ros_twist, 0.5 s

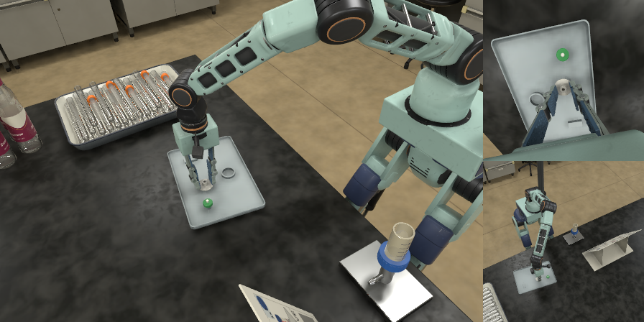R 556 -263 37, 0 0 -100, 99 -14 0, 30. Base. Camera 812 403 763, -35 -63 -69, -85 53 -5

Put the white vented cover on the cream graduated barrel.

twist: {linear: {x: 0.000, y: 0.000, z: 0.000}, angular: {x: 0.00, y: 0.00, z: 0.00}}
gripper: {position: 0.007}
cmd_vel: {linear: {x: 0.000, y: 0.000}, angular: {z: 0.000}}
